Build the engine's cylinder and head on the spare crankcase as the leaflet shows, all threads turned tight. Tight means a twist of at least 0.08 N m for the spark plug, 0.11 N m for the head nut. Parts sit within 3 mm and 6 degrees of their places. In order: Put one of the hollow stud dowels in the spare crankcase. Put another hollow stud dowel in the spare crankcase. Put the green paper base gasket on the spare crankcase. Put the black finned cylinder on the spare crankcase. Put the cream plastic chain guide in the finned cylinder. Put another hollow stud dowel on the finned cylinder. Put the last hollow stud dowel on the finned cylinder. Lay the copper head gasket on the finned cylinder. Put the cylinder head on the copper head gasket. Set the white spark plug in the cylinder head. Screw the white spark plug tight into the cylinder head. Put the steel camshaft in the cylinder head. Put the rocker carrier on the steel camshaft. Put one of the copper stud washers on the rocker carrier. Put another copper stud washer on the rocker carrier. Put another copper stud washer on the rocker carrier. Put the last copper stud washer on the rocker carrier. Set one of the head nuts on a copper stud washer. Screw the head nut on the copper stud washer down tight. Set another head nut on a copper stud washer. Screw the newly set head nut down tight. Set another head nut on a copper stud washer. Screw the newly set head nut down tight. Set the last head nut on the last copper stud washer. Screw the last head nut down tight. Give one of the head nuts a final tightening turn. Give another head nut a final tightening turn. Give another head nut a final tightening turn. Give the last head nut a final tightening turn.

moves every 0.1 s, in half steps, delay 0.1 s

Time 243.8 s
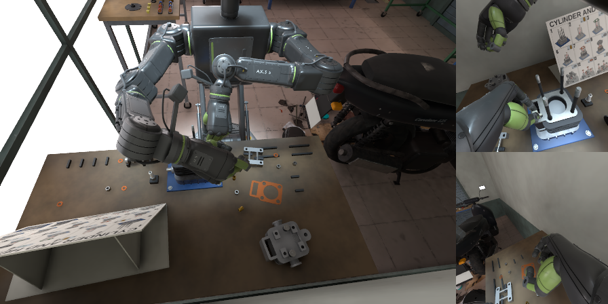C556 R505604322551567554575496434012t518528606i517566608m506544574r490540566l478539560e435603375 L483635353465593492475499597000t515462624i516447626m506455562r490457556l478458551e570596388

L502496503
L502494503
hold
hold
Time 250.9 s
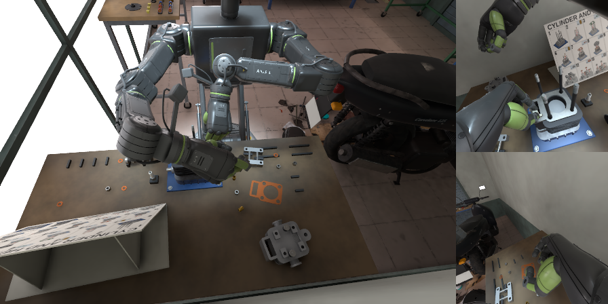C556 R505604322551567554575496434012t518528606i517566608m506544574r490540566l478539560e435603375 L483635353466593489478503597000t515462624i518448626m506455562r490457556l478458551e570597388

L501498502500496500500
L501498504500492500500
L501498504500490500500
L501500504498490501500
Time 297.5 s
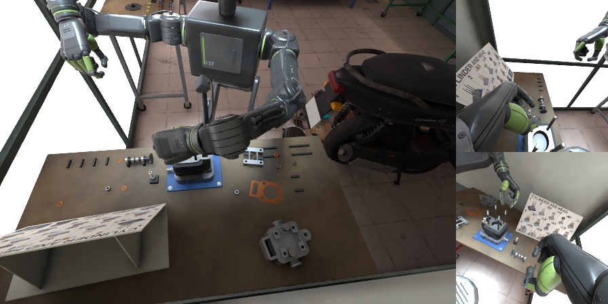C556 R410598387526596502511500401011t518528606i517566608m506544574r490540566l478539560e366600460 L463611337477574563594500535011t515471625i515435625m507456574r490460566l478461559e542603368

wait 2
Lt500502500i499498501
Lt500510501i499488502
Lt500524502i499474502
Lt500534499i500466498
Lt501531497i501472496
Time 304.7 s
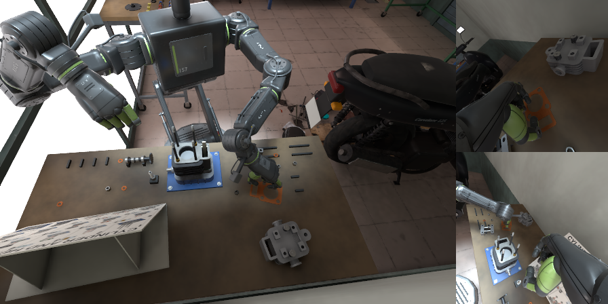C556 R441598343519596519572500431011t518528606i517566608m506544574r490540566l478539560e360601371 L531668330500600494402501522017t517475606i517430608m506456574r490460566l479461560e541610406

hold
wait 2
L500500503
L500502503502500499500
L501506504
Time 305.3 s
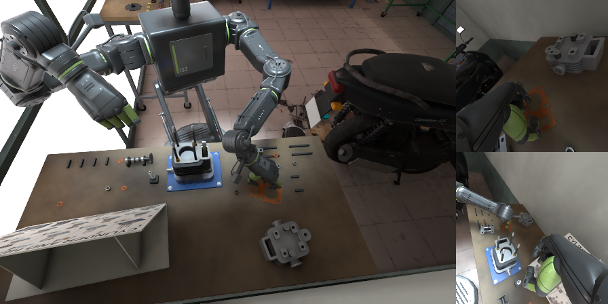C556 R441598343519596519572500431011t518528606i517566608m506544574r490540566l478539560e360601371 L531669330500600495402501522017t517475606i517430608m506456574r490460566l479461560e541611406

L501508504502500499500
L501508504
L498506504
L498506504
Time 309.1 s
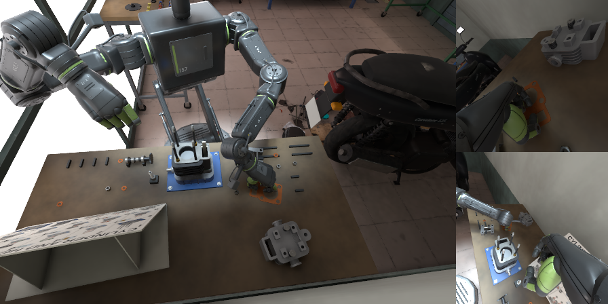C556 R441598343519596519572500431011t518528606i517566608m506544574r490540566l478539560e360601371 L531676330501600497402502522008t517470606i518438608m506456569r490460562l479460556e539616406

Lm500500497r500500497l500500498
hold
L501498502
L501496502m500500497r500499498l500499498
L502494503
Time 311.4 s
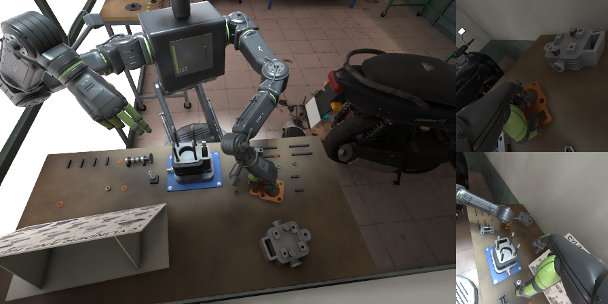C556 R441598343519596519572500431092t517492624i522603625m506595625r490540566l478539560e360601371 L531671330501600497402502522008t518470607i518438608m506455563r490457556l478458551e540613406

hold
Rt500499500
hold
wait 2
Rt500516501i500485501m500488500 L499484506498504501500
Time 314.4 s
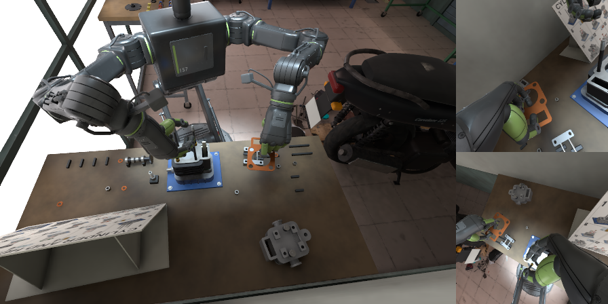C556 R475601335541550576524575438022t515528624i523565625m506565625r490540566l478539560e395596354 L526628343489599502514499599008t518470607i518438608m506455563r490457556l478458551e571598430

R538506494531522504500 L495464514500538500500
R539504496531522504500 L495464514501538502500
R539506496531520504500 L495464514500538503500
R539506496531520504500 L495464514500538503500
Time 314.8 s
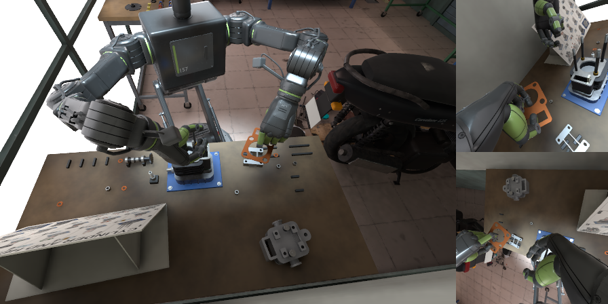C556 R484602333552532579513588455022t515528624i523565625m506565625r490540566l478539560e403597353 L525621345489599505541500591008t518470607i518438608m506455563r490457556l478458551e570598429

R536504495531520504500 L495464514498536501500
R536504495531520504500 L494466512498534501500
R538506497531520504500 L494468512498532501500
R536504498528520504500 L496474511501528502500
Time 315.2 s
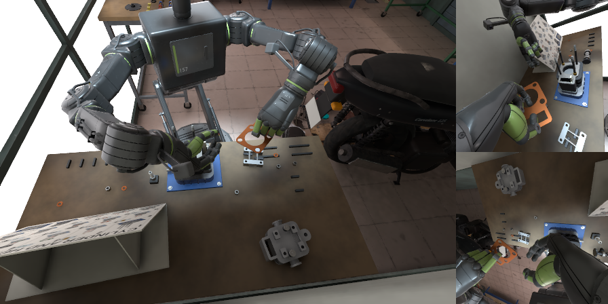C556 R493603331563515576505597477022t515528624i523565625m506565625r490540566l478539560e410599352 L524614347489599507564502577008t518470607i518438608m506455563r490457556l478458551e568597427

R533504498527518502500 L496478508501522502500
R527502500524516502500 L498484507500516500500
R522502499517512502500 L499488506500510500500
R516500501511508502500
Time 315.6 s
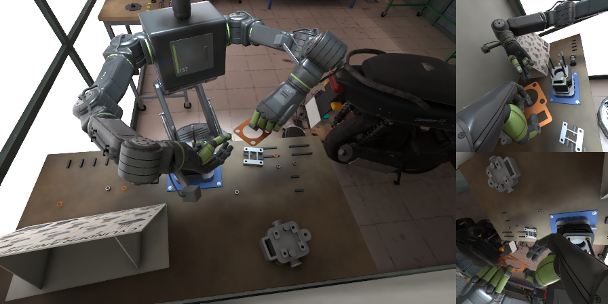C556 R500604329572502569501600495022t515528624i523565625m506565625r490540566l478539560e416602352 L524610349490599509575502566008t518470607i518438608m506455563r490457556l478458551e564595424

R508500501508506501500
R504498502 L500498503
hold
hold
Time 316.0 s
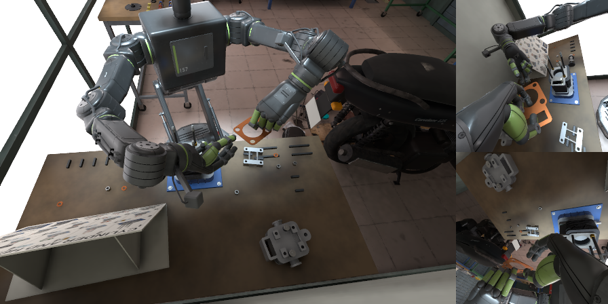C556 R502604329575499566500600501022t515528624i523565625m506565625r490540566l478539560e417603352 L524610349490599509576502565008t518470607i518438608m506455563r490457556l478458551e564595423

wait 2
R503502508498500497500
R509506516494500495500
R514508522491502492500e480512497
R518508527492502489500e476512498 Le500494503
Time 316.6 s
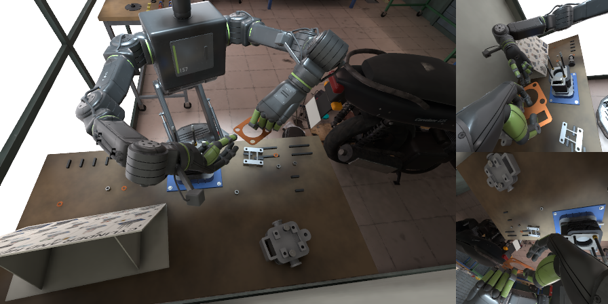C556 R503605330575499567502600498022t515528624i523565625m506565625r490540566l478539560e416604352 L524610349490599509575502566008t518470607i518438608m506455563r490457556l478458551e564595423

R519504526494500492500
R518500521t500506500i500496500m500495500
R516500518497500500500
R511498512i500496500m500495500
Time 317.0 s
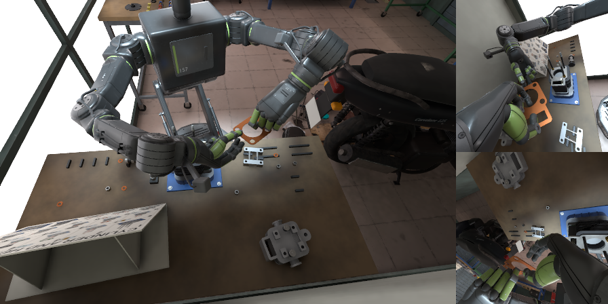C556 R507607335575498566508600494020t515529624i523564625m506564625r490540566l478539560e413606352 L523609349490599509576502566008t518470607i518438608m506455563r490457556l478458551e564594424

R506498508t500505500i500496500m500495500
Rt500504500i500496500m500495500
Rt500504500i500496500m500495500
Rt500504500i500495500m500494500
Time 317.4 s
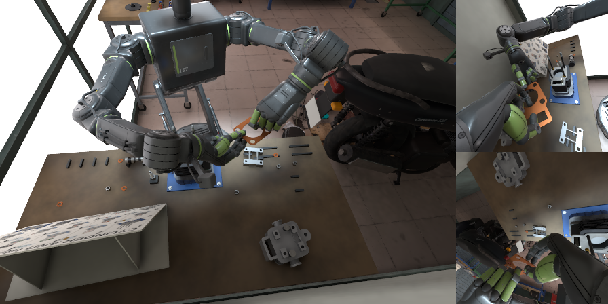C556 R509607336575499566508599493007t515536624i523559625m506557626r490540566l478539560e413606351 L524610349490599509575502566008t518470607i518438608m506455563r490457556l478458551e564594424

Rt500504500i500495500m500494500 L500498503
Rt500505500i500495500
Rt500508497i499497498m500496497
Rt503526487i497489494m499488492r500500498l501500498
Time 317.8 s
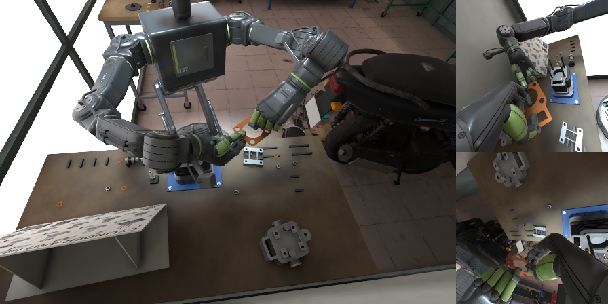C556 R509607336575499566508599493000t515539625i524554626m506552626r490540566l478539560e413606351 L524610349490599509575502566008t518470607i518438608m506455563r490457556l478458551e564594424

Rt506541475i495481490m498480487r500500497
Rt507544470i495478488m497478485r500500497l501500497
Rt506542471r500500497 Lt500497498i501505497
Ri494479489m497478485r500500497l501500497 Lt500499499i500502499
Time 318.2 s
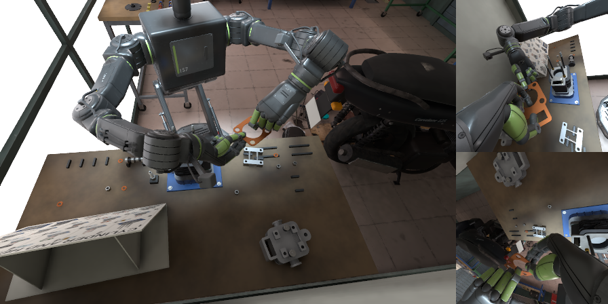C556 R509607336575499566508599493000t516542624i525553625m507552625r490540564l479539558e413606352 L523610349490599509575502566008t518470607i518438609m506455563r490457556l478458551e564594424

Rt506542472r500500497 Lt500501500i500499500
Rr500500497l500500498 Lt500504500i500497500
Ri495477488r500500497l500500498 Lt499506502i499495500
Lt499507500i499493499m500501505r500501502l500502504
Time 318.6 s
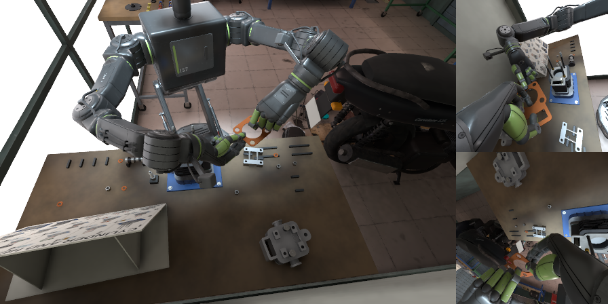C556 R509607336575499566508599493000t516543623i523553625m506552625r490540560l479539555e413606352 L523610349490599509575502566010t518471606i518436609m506455563r490457556l478458551e564594424

Rr500501498l500501498 Lm500502507r500502506l500501503
Lm500502508r500501505l501502506
Lm500500506
Rr499501499l500501499 Lm500499504r500500502l500500503
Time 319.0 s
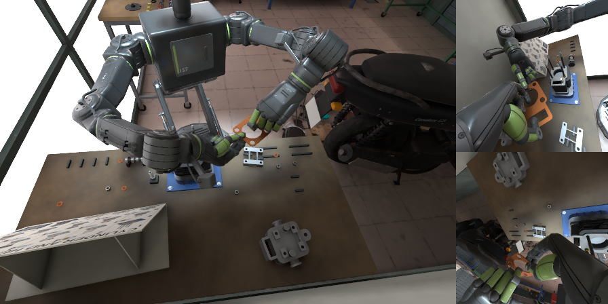C556 R509607336575499566508599493000t516543623i523553625m507552625r490541558l479540552e413606351 L524610349490599509575502566019t517477606i517430608m506457569r490459561l478460555e564594424

Lm500499503r500500502l500500502
Lr500500502l500500502
Rr500501499l500501499 L500496503r500500502
L501484502
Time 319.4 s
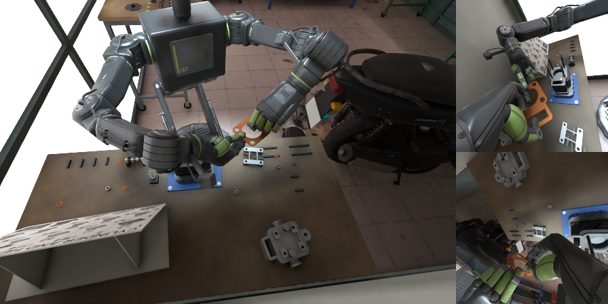C556 R509607336575499566508599493000t516543623i523553625m507552625r490541557l478541551e413606351 L524610349490599509575502566020t517477606i517429608m506457574r490458564l478461559e564594424

L501470502r500501501
L500460500t500499500r500501501
L502456499
L503462500
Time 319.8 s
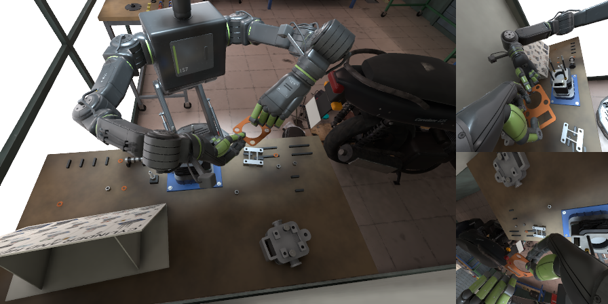C556 R509607336575499566508599493000t516543623i523553625m507552625r490542556l478542551e413606351 L524603348490599509576502566019t517477606i517429608m506457574r490459565l478461559e562591423

L503470500r500500501
L501484502
hold
hold
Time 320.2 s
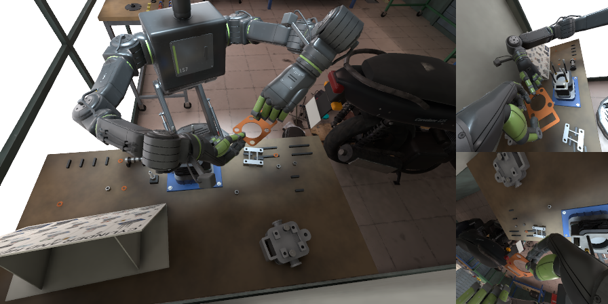C556 R509607336575499566508599493000t516543623i523553625m507552625r490542556l478542551e413606351 L524598348490599509576502566019t517476606i517429608m506457574r490460566l478461559e559587421

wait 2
R482492506500506500500
R460488510500512500500
R435482513500520500500
R420478517498526501500
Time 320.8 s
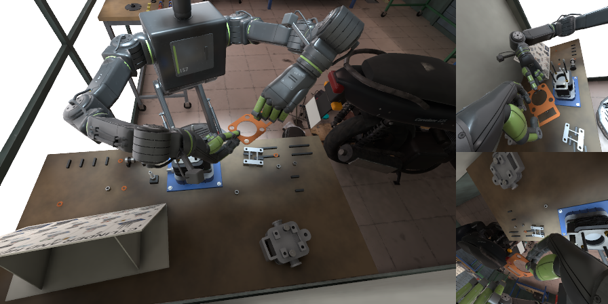C556 R504606337579499561507599493000t516543623i523553625m507552625r490542556l478542551e407606352 L525599348490599509575502566019t517476606i517429608m506457574r490460566l478461559e559587421

R410476520500528503500
R407476519500530503500
R408476521500530503500
R407476522498530501500
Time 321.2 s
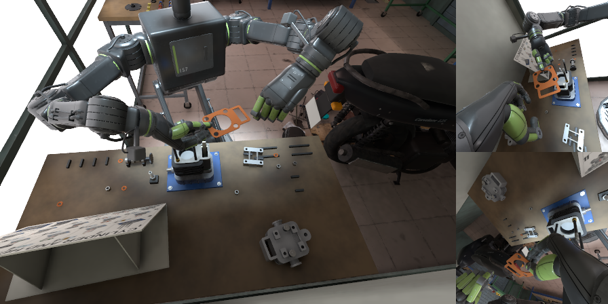C556 R485601340591500542504600491000t516543623i523553625m507552625r490542556l478542551e383607357 L524598348490599509575502566019t517476606i517429608m506457574r490460566l478461559e559587421

R407482522497530502500e400492557
R411492521498528504500
R423514520500526503500
R440538517500526503500t506541473r500501500
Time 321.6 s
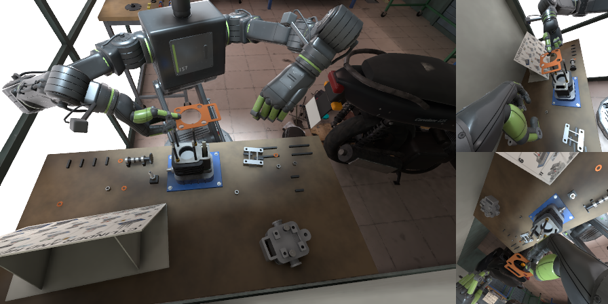C556 R465599344598502521500599490000t516543623i523553625m507552625r490542556l478542551e361605369 L524598348490599509576502566019t517476606i517429608m506457574r490460566l478461559e559587421

R467548512500520503500
R489548508500512500500
R500538503500506500500
R501524502
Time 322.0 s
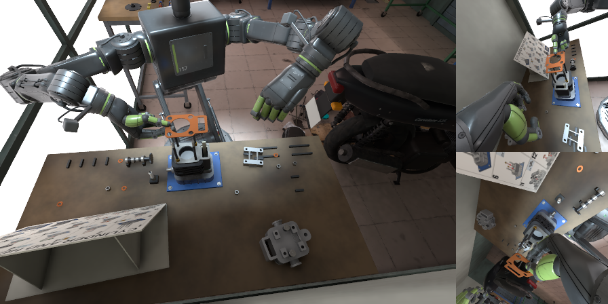C556 R459609346600503508498599490000t516542623i523553625m507552625r490543556l478542551e350607380 L524598348490599509575502566019t517476606i517429608m506457574r490460566l478461559e559587421

R502510503
hold
hold
R500496503
hold
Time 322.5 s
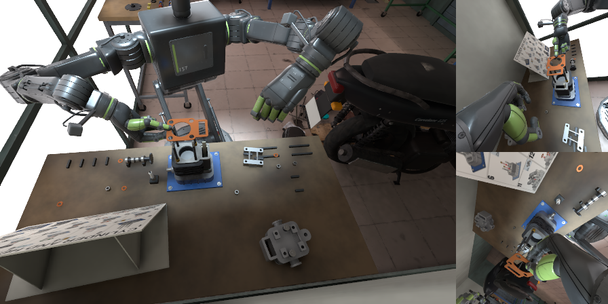C556 R459612345600503507497599490000t516542623i523553625m507552625r490543556l478542551e350608381 L524598348490599509576502566019t517476606i517429608m506457574r490460566l478461559e559587421

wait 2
R502500503
R504504502
R504508502
R502508503
R502508503
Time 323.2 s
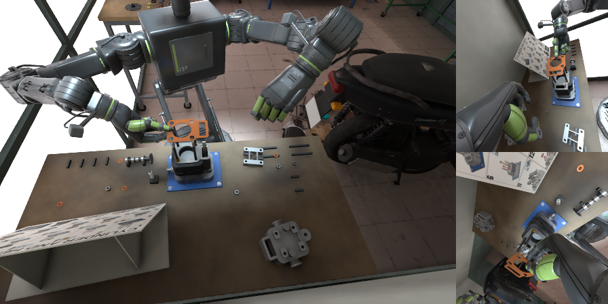C556 R459613345600503507497599490000t516542623i523553625m507552625r490543556l478542551e350608381 L524598348490599509575502566019t517476606i517429608m506457574r490460566l478461559e559587421

R502508503
R500508503
R500510503
R501510504
